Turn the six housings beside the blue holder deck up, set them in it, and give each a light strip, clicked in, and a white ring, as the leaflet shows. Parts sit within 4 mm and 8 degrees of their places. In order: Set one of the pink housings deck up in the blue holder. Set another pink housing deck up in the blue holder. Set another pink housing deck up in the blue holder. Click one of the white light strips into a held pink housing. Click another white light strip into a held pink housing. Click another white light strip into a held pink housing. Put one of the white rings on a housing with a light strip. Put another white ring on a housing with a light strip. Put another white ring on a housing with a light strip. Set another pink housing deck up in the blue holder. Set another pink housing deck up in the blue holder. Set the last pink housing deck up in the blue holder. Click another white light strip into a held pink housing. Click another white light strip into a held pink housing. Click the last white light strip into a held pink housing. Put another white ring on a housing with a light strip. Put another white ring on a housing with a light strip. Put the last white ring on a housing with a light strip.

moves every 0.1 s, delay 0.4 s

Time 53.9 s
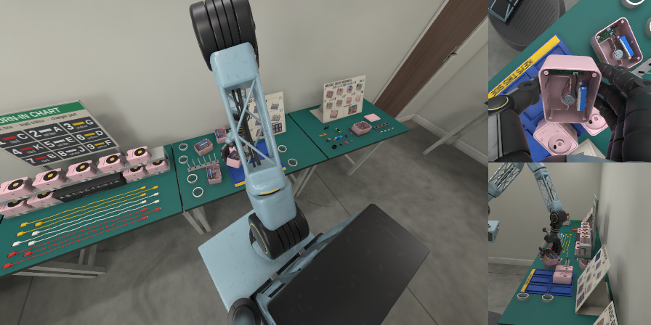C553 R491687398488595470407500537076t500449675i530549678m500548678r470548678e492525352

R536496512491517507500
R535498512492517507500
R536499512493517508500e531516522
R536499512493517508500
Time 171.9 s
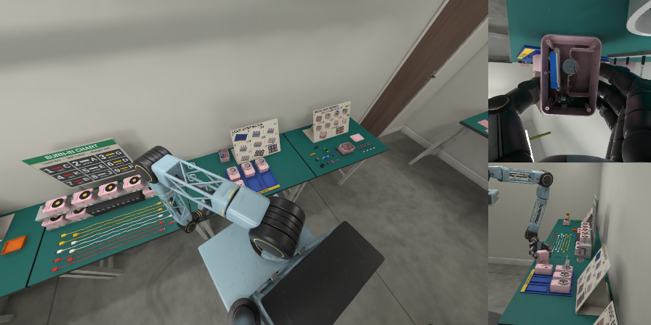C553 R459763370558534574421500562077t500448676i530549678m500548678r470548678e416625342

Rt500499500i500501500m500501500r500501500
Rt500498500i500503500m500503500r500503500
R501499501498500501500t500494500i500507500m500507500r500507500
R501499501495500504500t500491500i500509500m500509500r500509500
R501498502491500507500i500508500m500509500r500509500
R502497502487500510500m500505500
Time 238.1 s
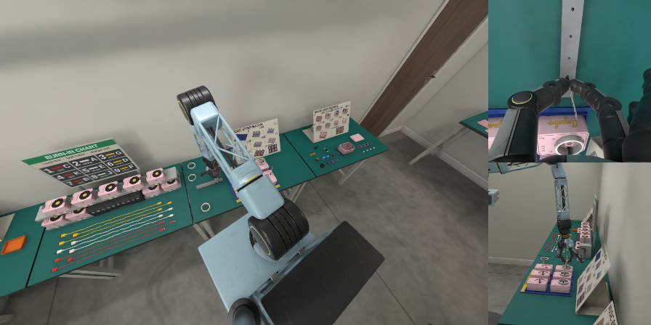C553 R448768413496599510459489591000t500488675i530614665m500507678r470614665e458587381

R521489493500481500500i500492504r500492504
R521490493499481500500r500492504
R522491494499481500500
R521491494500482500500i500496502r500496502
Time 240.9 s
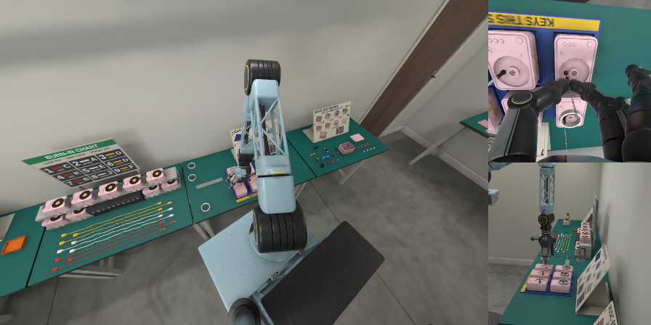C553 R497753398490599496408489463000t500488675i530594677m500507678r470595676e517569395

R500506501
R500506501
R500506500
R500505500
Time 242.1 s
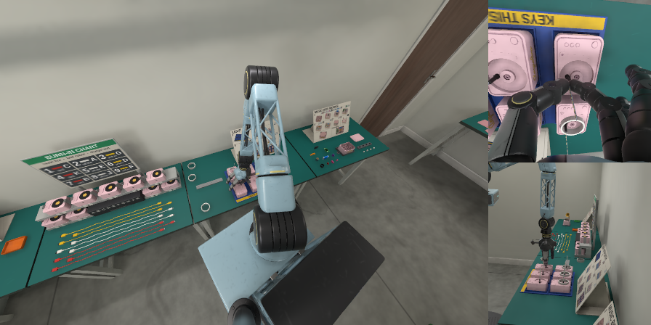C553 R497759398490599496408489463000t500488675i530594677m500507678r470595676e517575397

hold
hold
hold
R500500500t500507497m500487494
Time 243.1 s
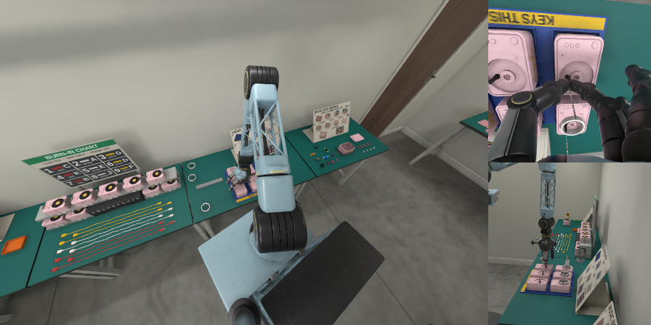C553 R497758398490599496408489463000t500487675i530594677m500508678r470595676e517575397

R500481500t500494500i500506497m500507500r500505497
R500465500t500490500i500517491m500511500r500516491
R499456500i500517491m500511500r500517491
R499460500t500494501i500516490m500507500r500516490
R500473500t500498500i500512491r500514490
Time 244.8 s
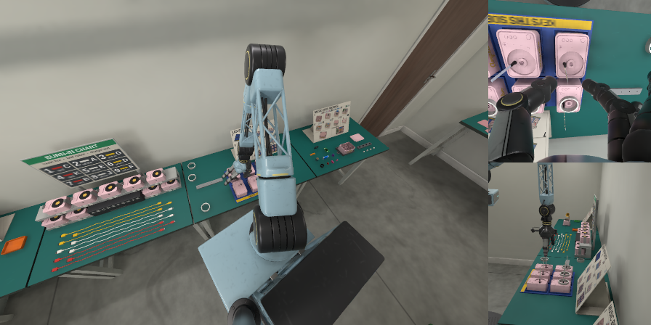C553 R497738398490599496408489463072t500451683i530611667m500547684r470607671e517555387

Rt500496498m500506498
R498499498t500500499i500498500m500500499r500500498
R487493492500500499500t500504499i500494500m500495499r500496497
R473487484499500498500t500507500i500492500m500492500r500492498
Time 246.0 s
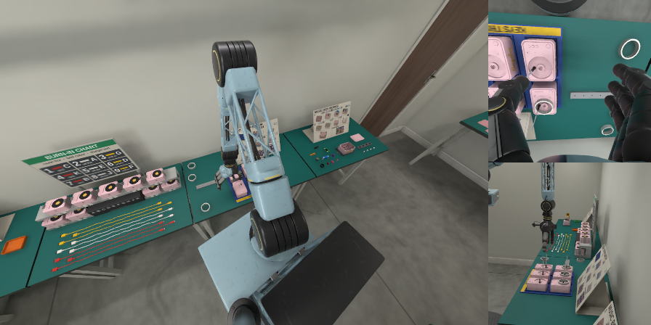C553 R473736384495600494407493463125t500424676i530572678m500572678r470573678e488552378

R459523475499499498500t500509500i500489500m500489500r500488500
R460526474499499497500t500509500i500495500m500495500r500495500
R460529475499500498500t500510500i500495500m500495500r500495500
R462532476499500498500t500510500r500497500e455532480
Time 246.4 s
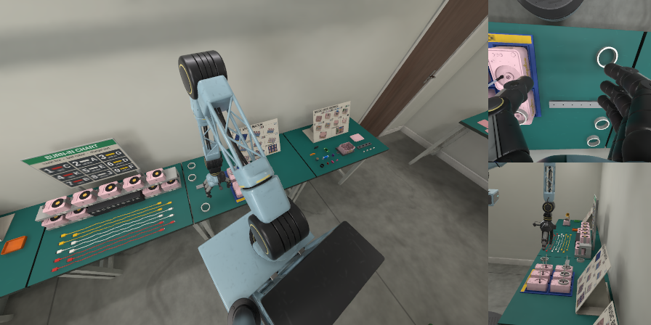C553 R457741374498600492407496463108t500429676i530560678m500560678r470562678e471556373

R470533480t500499500i500499500m500499500r500499500e461533483
R478531485500500499500t500501500i500497500m500497500r500497500e471531488
R488519492i500499500m500499500r500499500
Rt500505499
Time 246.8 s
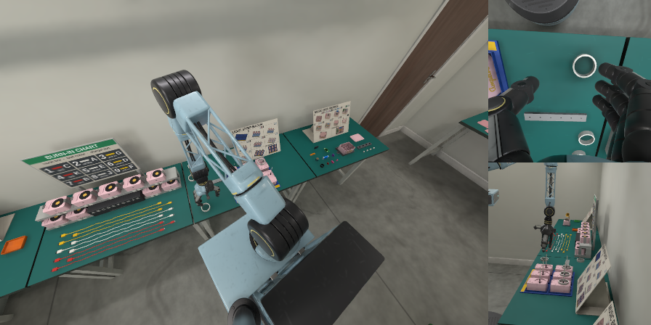C553 R439754362503600491407499463087t500441676i530552678m500551678r470552678e446570362

hold
Rt500504500
R500502500t500501500i500499500r500499500
R501509501t500502500i500501500
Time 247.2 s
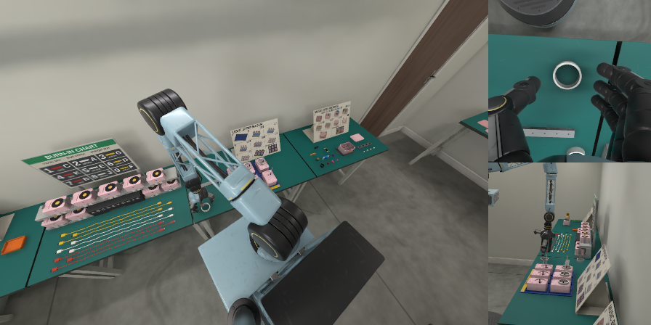C553 R433762358504599491407501463086t500441676i530550678m500550678r470551678e438578359

R502517502499499500500i500499500m500499500
R502524503t500505500i500497500m500497500r500498500
R502526502t500503500r500497500
R502520501t500506500i500494500m500494500r500494500
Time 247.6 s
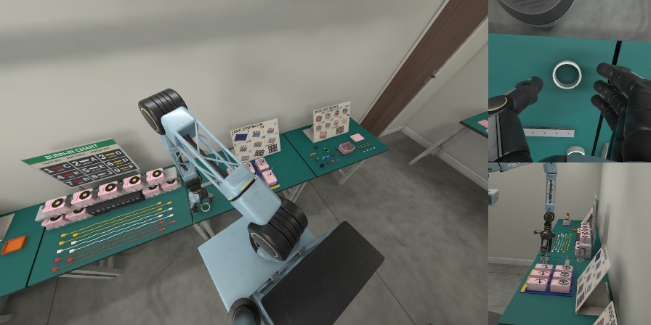C553 R433764359504599491407500463082t500445676i530550678m500550678r470550678e438579360

R501512500t500508500i500492500m500492500r500491500
R500505501t500510500i500489500m500489500r500489500
Rt500511500i500495500m500495500r500495500
Rt500505500i500495500m500495500r500495500
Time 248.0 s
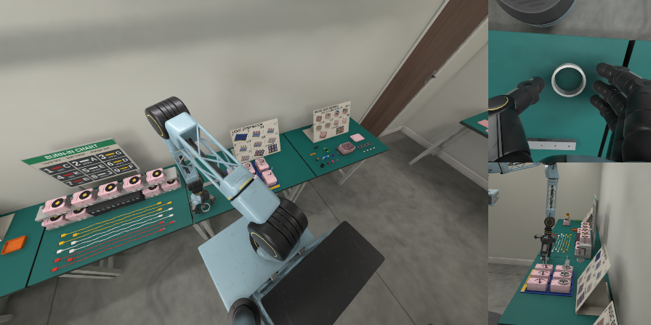C553 R433773359504599489407500462076t500448676i530548678m500548678r470549678e437587363

Rt500501500i500499500m500499500r500499500
Rt500502499i500498499m500496499r500498499
Rt500506499i500497499m500494499r500497499
Rt500508498i500497499r500497499
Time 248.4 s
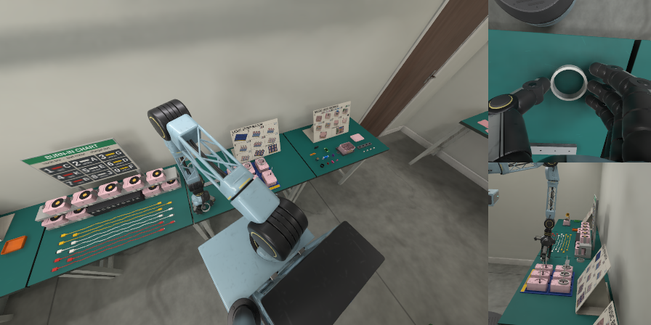C553 R433775359504599490407500462059t500457676i530539678m500540678r470540678e437590364

Rt500507499
R502498501t500508499i500497500m500492499r500497500
R514485508501500500500m500491499r500497500
R527470517502500501500i500497500
R536462523t500507499m500489498r500498500
R539462524501500501500
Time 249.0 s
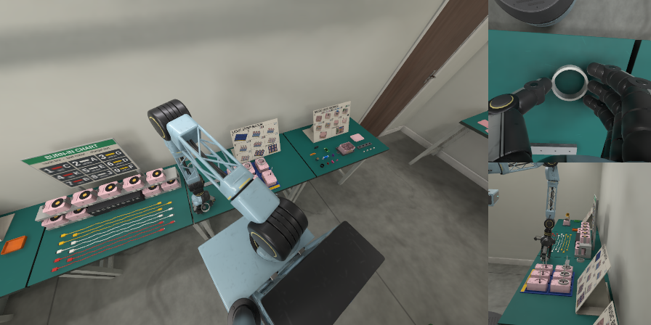C553 R434774359504599490407500462057t500460675i530535677m500540678r470536677e438590364

R540464524501500500500
R540465525502501500500
R542467526
R543469526502500500500
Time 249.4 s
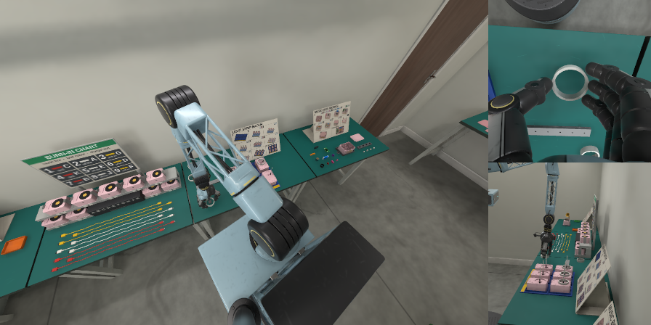C553 R446761367502600492408499462057t500460675i530532677m500540678r470533677e450576370

R543471527502500500500
R543473527502500501500
R545475528
R546478528502500500500
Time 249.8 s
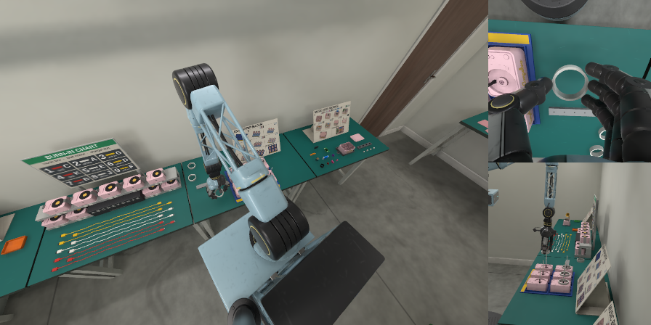C553 R464747378502600495407500462057t500460676i530532677m500540678r470533677e468562375

R543483527502500500500
R538491523502501500500
R527506517
R514521510501500500500
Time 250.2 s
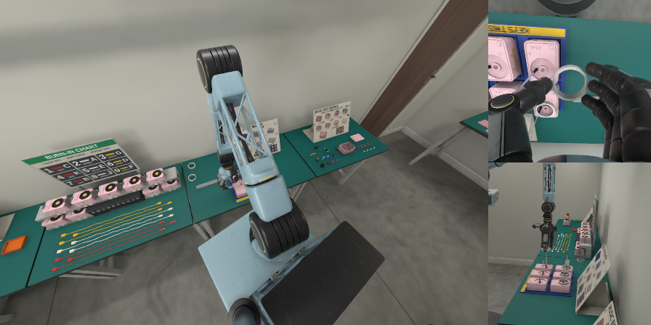C553 R482736389500600498407499462057t500460676i530532677m500540678r470533677e487552377

R503533503
R498538500
R497539498
R497537499
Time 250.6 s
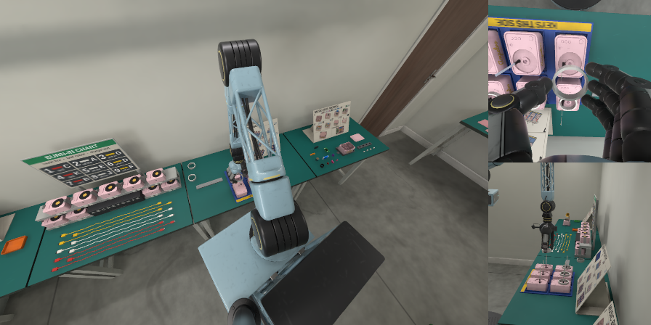C553 R493736397500600499407500463057t500460676i530532677m500540678r470533677e497551381

R498528498
R498518499
R499508499
hold
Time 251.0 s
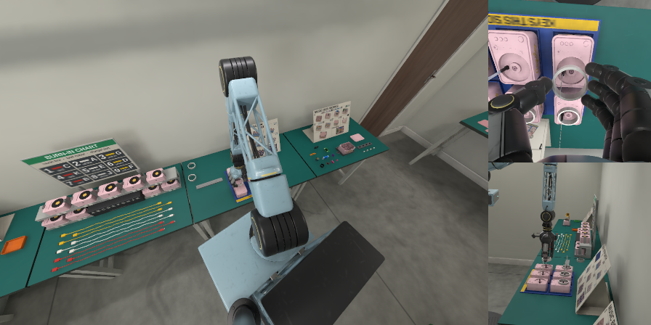C553 R493754397500600499407500463057t500460676i530532677m500540678r470533677e495569391

hold
hold
R500501501
R500503502
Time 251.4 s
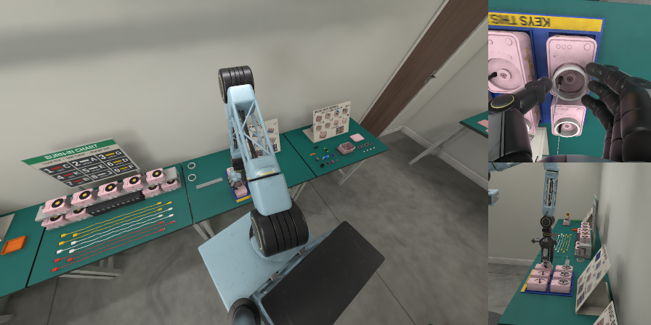C553 R493758396500600500407500463057t500460676i530532677m500540678r470533677e494573393

R500504502
R500505501
R500504499
R501502497
R501502498
R500503499t500506499i500499500m500491499r500499500
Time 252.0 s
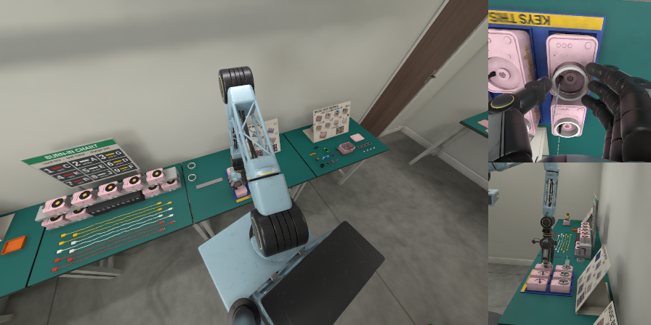C553 R493760397500600500407500463057t500460676i530532677m500540678r470533677e494575393

R500503500t500502500m500497500r500499500
Rt500499500i500501500m500501500r500501500
hold
Rt500499500i500502500m500501500r500502500
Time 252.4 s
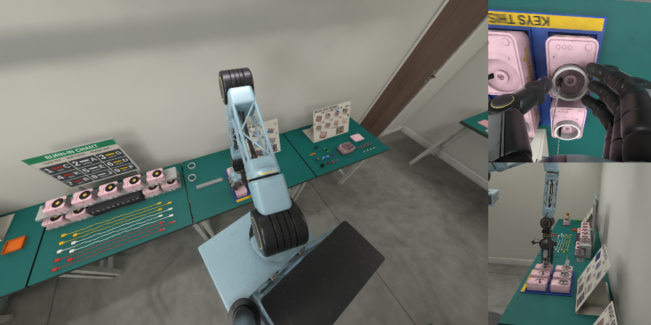C553 R493761397500600500407500463057t500460676i530532677m500540678r470533677e494576394

Rt500499500i500502500r500502500
Rt500497500i500504500m500503500r500504500
Rt500493500i500509501m500507500r500509501
Rt500494500i500510501m500506500r500509501
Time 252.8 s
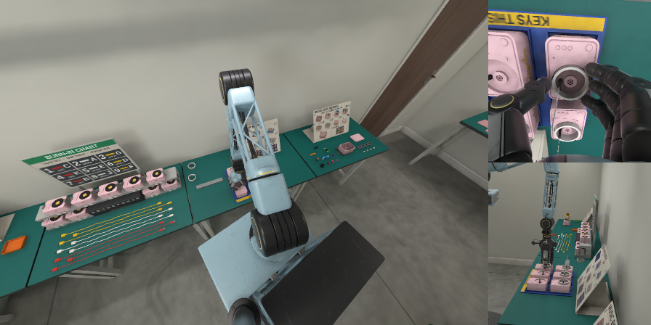C553 R493761397500600500407500463060t500459676i530532677m500542679r470533677e494577394

Rt500497500m500502499
Rm500498500r500504500
Ri500502500m500497500
hold
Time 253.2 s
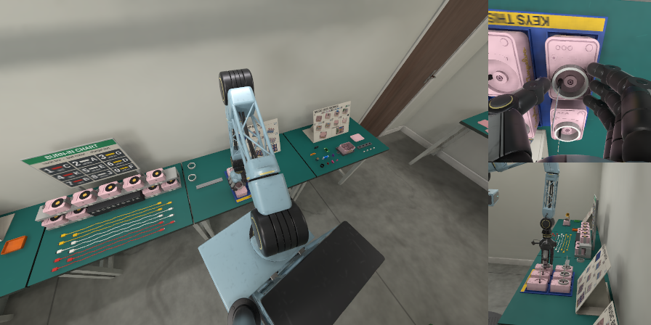C553 R493762396500600500407500463068t500455676i530538678m500546678r470539678e494577394

hold
R500490500
R500478500t500498500i500502500m500501500r500502500
R500462500t500495500i500506500m500505500r500505500
R499452500t500494500i500506500m500506500r500506500
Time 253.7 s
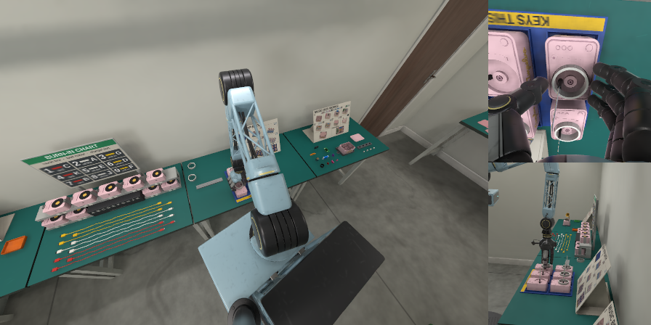C553 R493762396500600500407500463068t500453676i530544678m500545678r470544678e494577394

R494451501
R486458503499500500500
R473472507e480476478
R461484510498500499500i500501500e467490482
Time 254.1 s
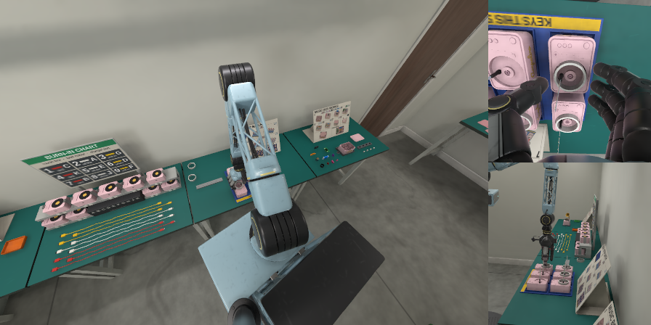C553 R493753396500600500407500463070t500452676i530546678m500546678r470546678e495568390

R450496512498500499500e459503486
R445503513498500499500e457511488
R444508513e457516490
R444509514498500500500e459518491
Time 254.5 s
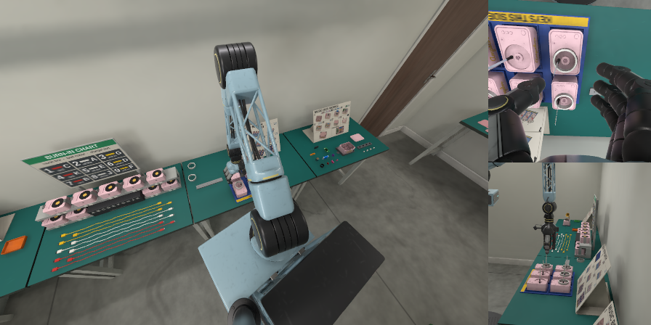C553 R485735398500600499407500463079t500448676i530550678m500550678r470550678e489552379

R445510514e462521492
R445512513499500499500e465523493
R446513513499500499500e467525493
R446515513499500500500e468528494
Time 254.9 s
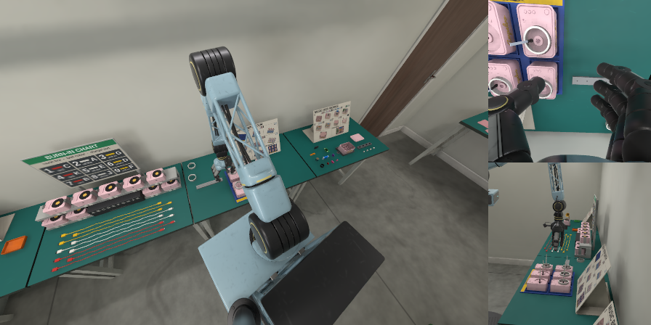C553 R466736403501600497407500463079t500448676i530550678m500550678r470550678e476556375

R447517513499500500500
R447518513499500500500
R448519513499500500500
R448520513499500500500
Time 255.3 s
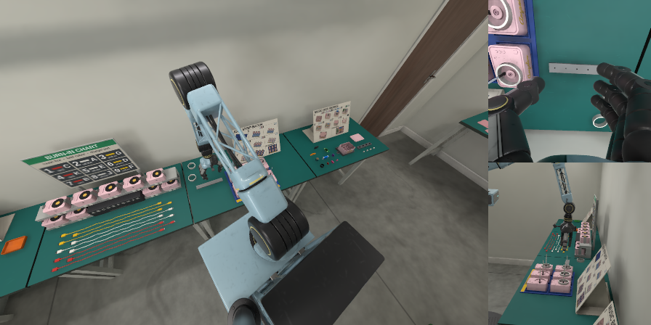C553 R443741409502600494407500463079t500448676i530550678m500550678r470550678e460565372

R448522512499500500500
R450523512
R459525510500500501500
R469524508500500501500
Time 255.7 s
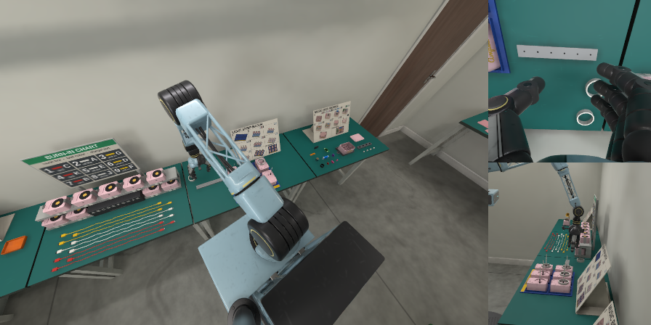C553 R418749415503600492407500463079t500448676i530550678m500550678r470550678e445583369

R484516504
Re496507498
R500499500
hold
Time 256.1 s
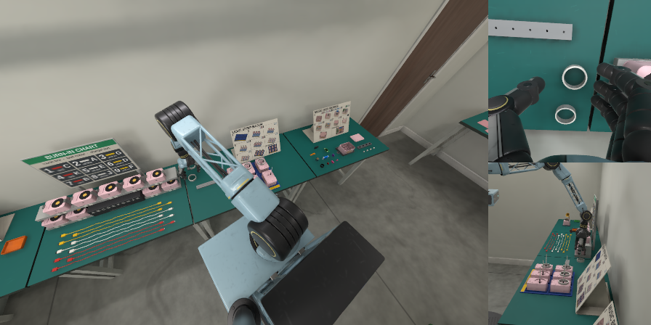C553 R401758420504599490407500463079t500448676i530550678m500550678r470550678e439597369

R501502501
R502509502
R503517502t500502500i500498500m500498500r500498500
R504525502t500505500i500495500m500495500r500495500
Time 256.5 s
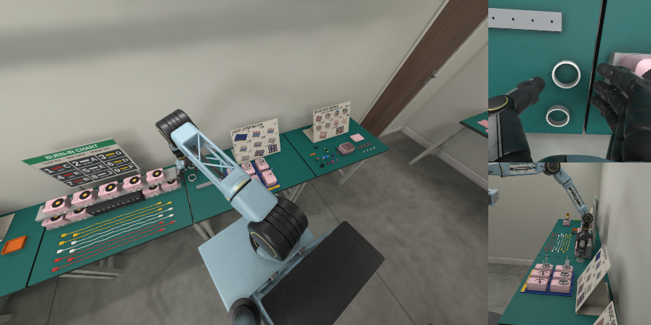C553 R396762421504599490407500463079t500448676i530550678m500550678r470550678e437604368

R503527502500499500500t500509500i500491500m500491500r500491500
R502521501t500511500i500489500m500489500r500489500
R500513500t500507500i500494500m500494500r500494500
R500506500i500498500m500498500r500498500
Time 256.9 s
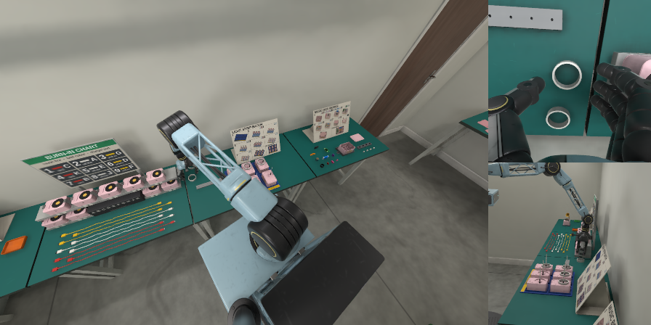C553 R397767421504599490407500463078t500448676i530550678m500550678r470550678e437609370

Rt500501500i500499500m500499500r500499500
Ri500496500m500495500r500495500
Rt500503500i500499500m500498500r500499500
Rt500506499i500498499m500497499r500498499
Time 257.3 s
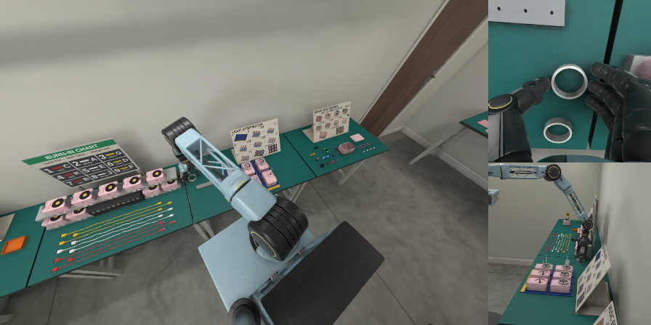C553 R398775422504599490407500462060t500457676i530540678m500540678r470540678e437615370

Rt500510498i500497499m500496499r500498499
hold
Rt500508499i500496500m500492499r500496500
R504498499m500491499
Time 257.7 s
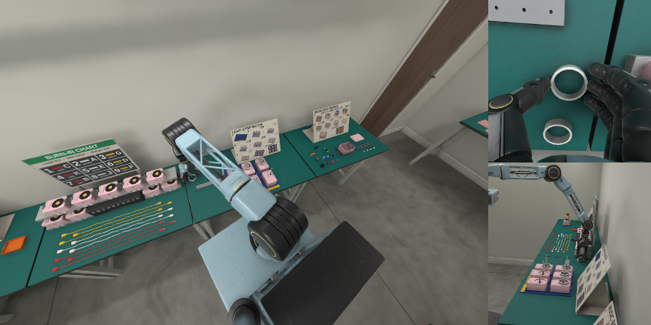C553 R398775422504599490407500462058t500457676i530538678m500539678r470538678e437615371

R520491498m500490498
R537482497t500507499i500498500m500489498r500498500
R549478496501500501500
R553478495
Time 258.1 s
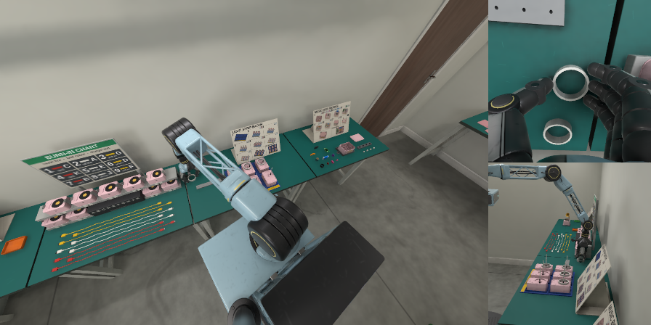C553 R398775422504599490407500462056t500461675i530535677m500541678r470536677e437615371

R555479494501500500500
R554479495501500500500e525463509
R554480495e526466508
R554480495500500500500m500489499
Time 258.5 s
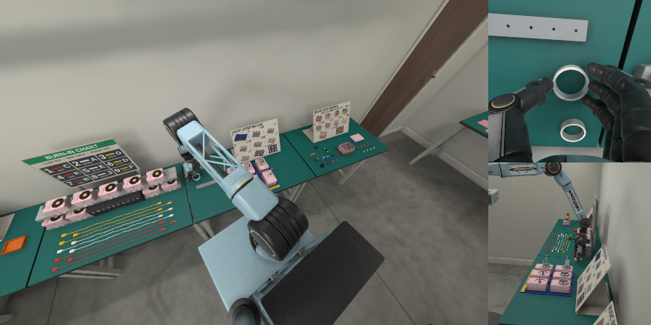C553 R413768420503600492407499462056t500462675i530533677m500541678r470533677e445598375

R554480495501500500500t500506499
R555479495m500490499
R554479495
R554479495500501500500m500491498
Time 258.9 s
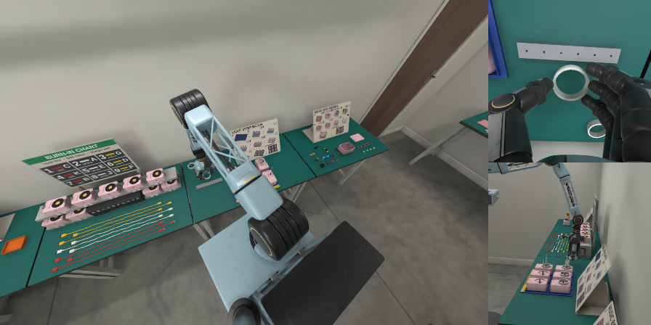C553 R436759418502600493407499462056t500462675i530532677m500541678r470532677e458583379

R554480495501501500500
R554480495501500500500t500505499i500501500
R554480495501500500500
R554479495
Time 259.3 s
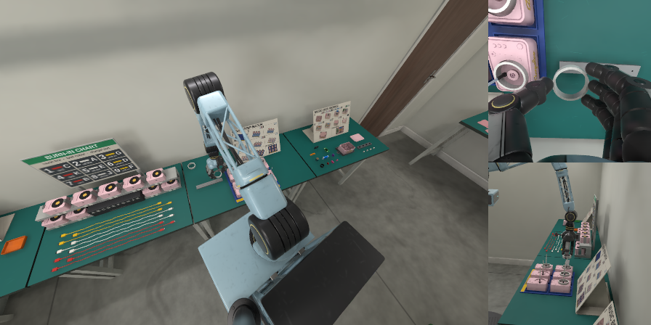C553 R458751416501600495407499462056t500461676i530532677m500541679r470532677e473571383

R554479495501500500500
R554480495t500507499i500499500m500490499
R553480495501500500500
R552482495m500489499
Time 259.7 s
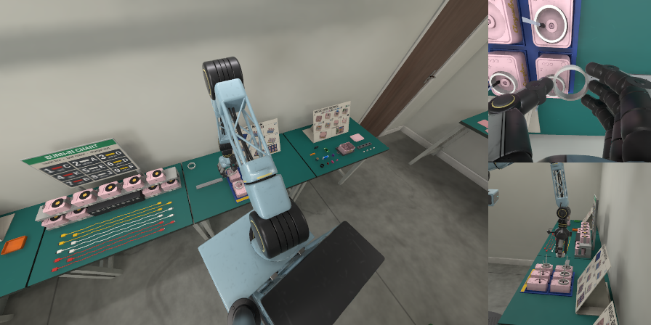C553 R481742413500600497407499463056t500461676i530533677m500541678r470532677e491560385

R548487495
R542493496500500500500t500506499m500491499
R533502497501500500500
R526510497t500505499i500501500
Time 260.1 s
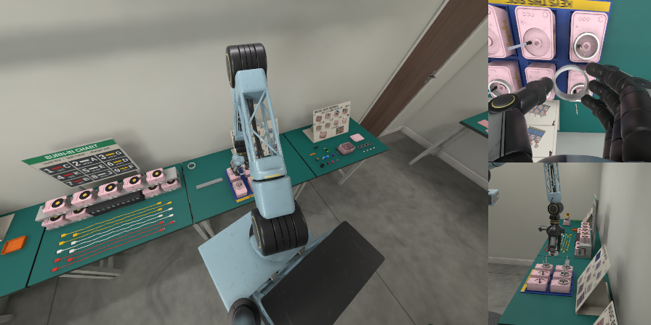C553 R503734411500600499407499462056t500462676i530532677m500541679r470532677e510551383

R517519497r500501500
R510527499m500492498
R504534499m500491498
R500537499
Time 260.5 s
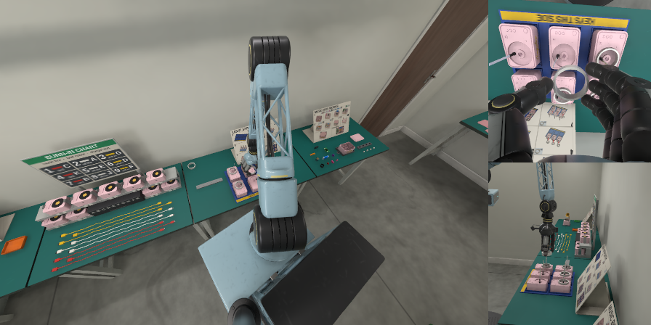C553 R518731410499600500407499463056t500461676i530532677m500541679r470532677e520549383

R498538499t500506499m500490498r500499500
R498536498t500507499i500499500
R498527499m500489498
R499516499
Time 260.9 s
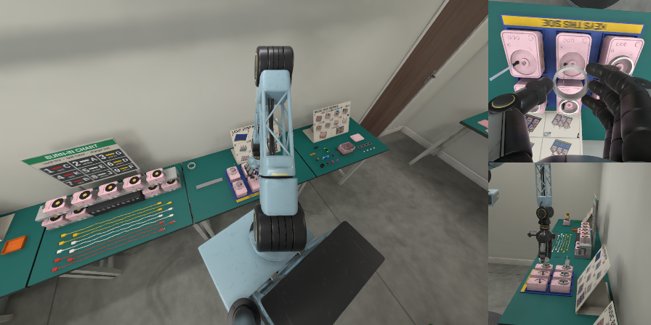C553 R523742409500600499407499462056t500461676i530533677m500541678r470533677e525559390

R500507499m500490499
R500502500t500506499m500491499
Ri500501500m500492499
Rt500505499r500501500
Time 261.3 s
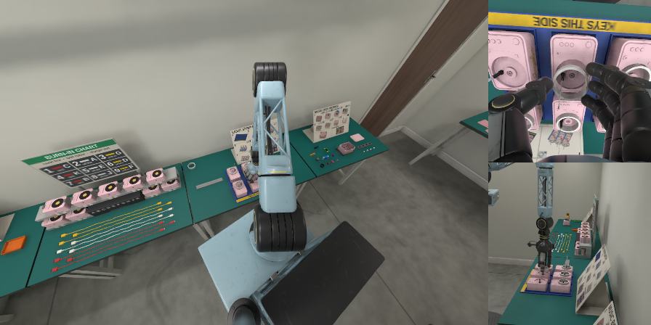C553 R522757408500600499407499462056t500461676i530532677m500541678r470532677e523573397

hold
R499502499m500490498
R498504499
R498505500t500506499
R499504500i500499500r500499500
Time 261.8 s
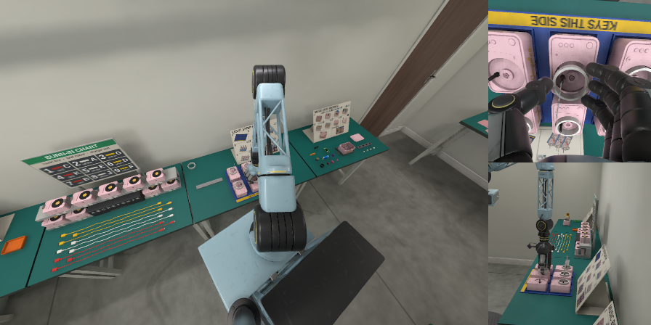C553 R522758408500600500407500462056t500461676i530533677m500541679r470533677e523574397

R501503498t500507499
R501502497
R501503498
R500504500t500505499m500493499
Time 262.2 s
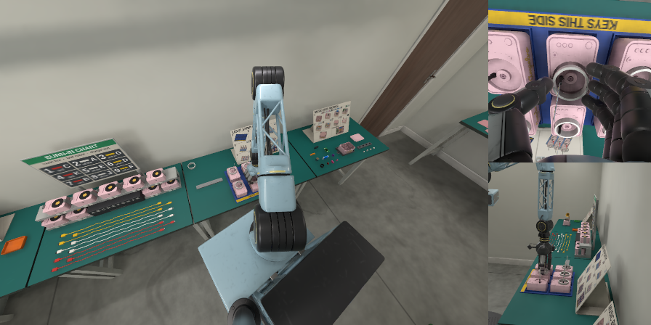C553 R522760408500600500407500462056t500461676i530533677m500541678r470533677e523576398

R500503500t500502500m500497500
Rt500499500i500501500m500501500r500501500
hold
R500501500t500499500i500502500m500501500r500502500
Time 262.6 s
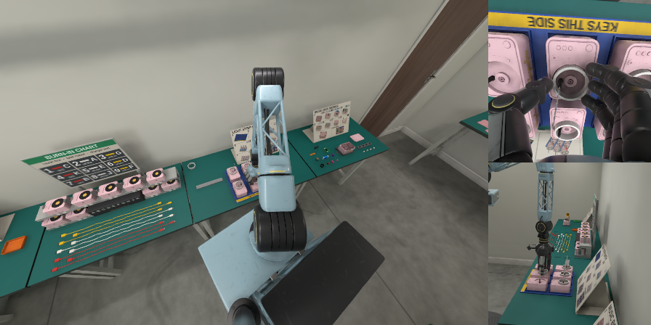C553 R522761407500600500407500462056t500461676i530532677m500541678r470532677e523576398

Rt500499500i500502500m500501500r500502500
Rt500497500i500504500m500503500r500504500
Rt500492500i500509500m500508500r500509500
Rt500494500i500509501m500509500r500509501
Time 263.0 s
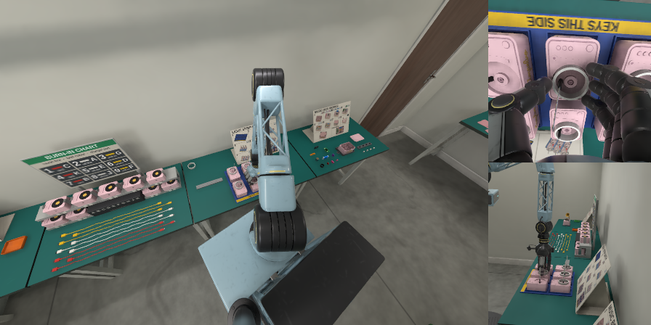C553 R522762408500600500407499462059t500460676i530533677m500542678r470533677e523577399

Rm500506500
Ri500505501m500500499r500505501
Rm500497500
Ri500504500m500496500r500504500
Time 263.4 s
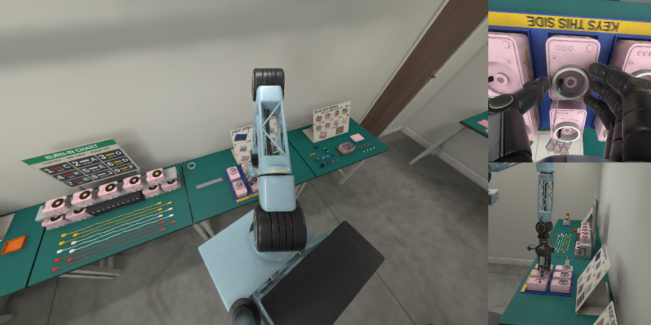C553 R522762408499600500407499462067t500456676i530539677m500546678r470539677e523577399

Rm500496500r500502500
Ri500501500
Ri500499500r500499500
hold
R500498500
